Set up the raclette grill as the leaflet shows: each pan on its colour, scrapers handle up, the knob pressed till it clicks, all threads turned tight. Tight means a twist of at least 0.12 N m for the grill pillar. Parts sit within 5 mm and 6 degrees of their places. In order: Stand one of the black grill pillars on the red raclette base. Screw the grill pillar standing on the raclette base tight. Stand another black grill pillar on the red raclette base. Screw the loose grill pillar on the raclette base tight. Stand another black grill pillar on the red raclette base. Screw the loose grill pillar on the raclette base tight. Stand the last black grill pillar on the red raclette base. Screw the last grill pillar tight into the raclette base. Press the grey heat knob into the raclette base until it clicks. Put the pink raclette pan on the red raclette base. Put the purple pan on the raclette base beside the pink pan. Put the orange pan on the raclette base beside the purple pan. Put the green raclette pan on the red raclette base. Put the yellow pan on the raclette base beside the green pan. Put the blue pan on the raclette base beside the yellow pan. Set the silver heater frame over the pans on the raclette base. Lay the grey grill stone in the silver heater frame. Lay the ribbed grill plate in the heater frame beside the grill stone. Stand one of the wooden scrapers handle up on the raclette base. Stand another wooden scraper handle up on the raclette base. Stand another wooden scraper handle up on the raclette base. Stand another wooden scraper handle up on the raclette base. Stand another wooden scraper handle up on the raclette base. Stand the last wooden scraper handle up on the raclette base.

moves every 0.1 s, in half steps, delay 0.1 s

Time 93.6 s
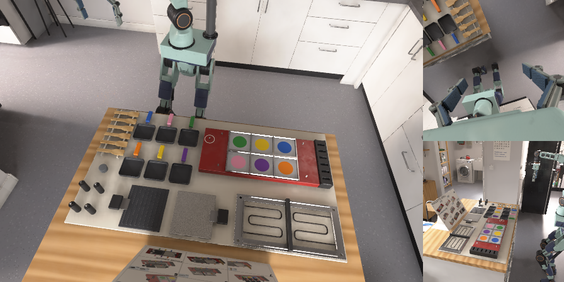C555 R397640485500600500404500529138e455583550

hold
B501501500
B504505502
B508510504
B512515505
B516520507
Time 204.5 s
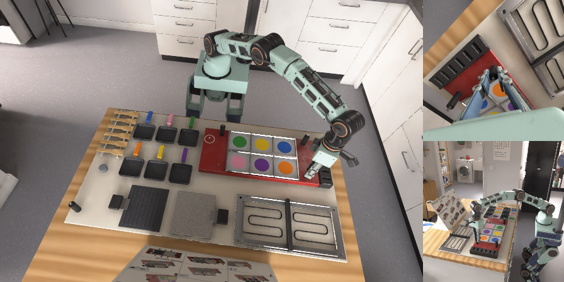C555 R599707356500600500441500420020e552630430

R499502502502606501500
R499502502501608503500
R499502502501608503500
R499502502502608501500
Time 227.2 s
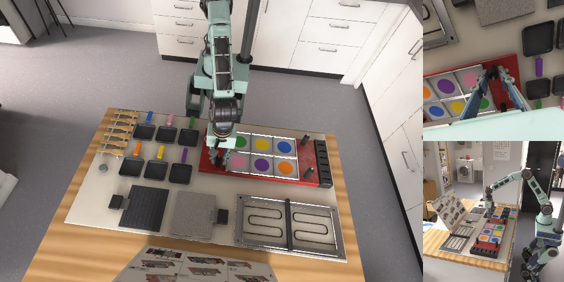C555 R512707368500600500400500500029e508599448

R500500500500384500500
R500500500501382498500
R500500500501384498500
R500500500498384499500
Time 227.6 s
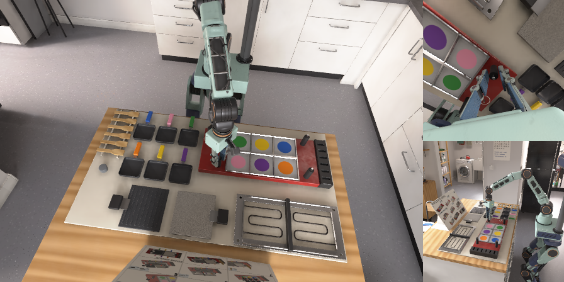C555 R512707368500600501437501422028e502600447

R500500500498384499500
R500500500500384500500
R500500500500384500500
R500500500498384499500e463514498
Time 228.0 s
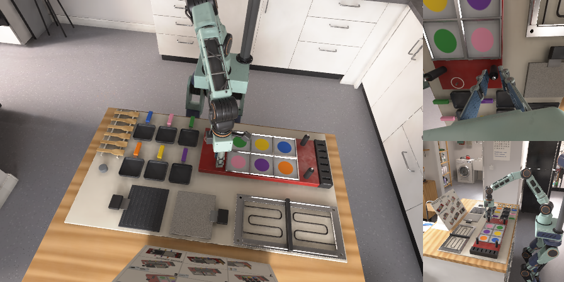C555 R512707368500600500521500402028e496601447

R500500500498384499500
R500500500500384500500
R500500500500386500500
R500500500500396500500
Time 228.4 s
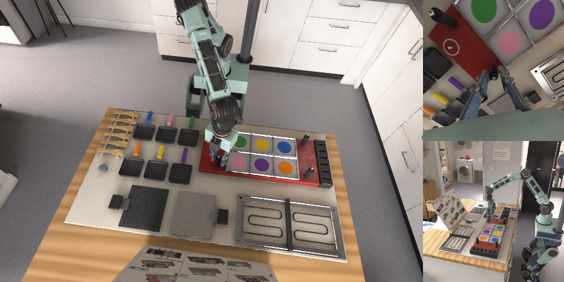C555 R512707368500600500589500454028e488604446

R499500502500410500484
R500500500498446499500
R500502500501480498500
hold
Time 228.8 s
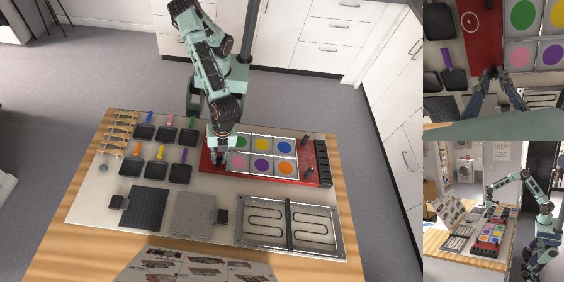C555 R512706369500600500600500507021e483607446

R500500500500500500500
hold
hold
R500502500500538500490
